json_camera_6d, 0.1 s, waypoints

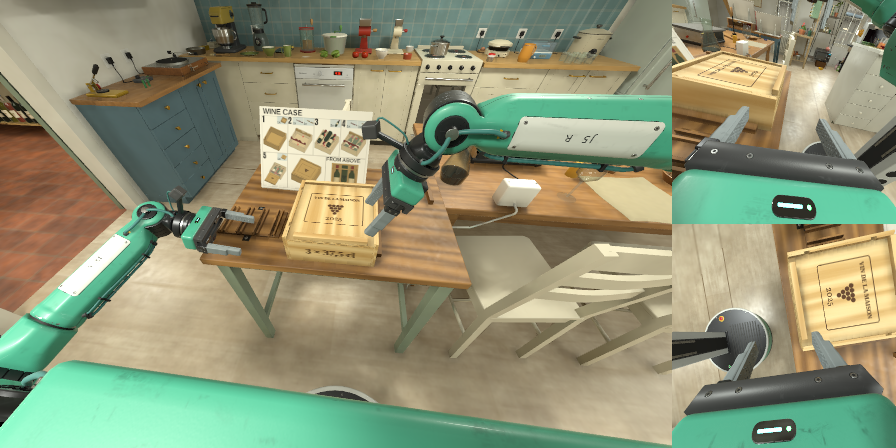R 73 -20 460, -42 59 69, 11 -72 68, 80. L -239 26 578, 98 18 13, -4 71 -70, 100. Base. Head 7 46. Camera 564, 0 -69 -72
{"right": {"position": [0.073, -0.020, 0.460], "rotation": [-0.902, -0.360, -0.239, 0.109, -0.724, 0.681], "gripper": 0.080}, "left": {"position": [-0.239, 0.026, 0.578], "rotation": [0.218, -0.677, -0.703, -0.036, 0.714, -0.699], "gripper": 0.100}, "base": [0.000, 0.000, 0.000], "head": [0.114, 0.804]}

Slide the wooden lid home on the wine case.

{"done": true}
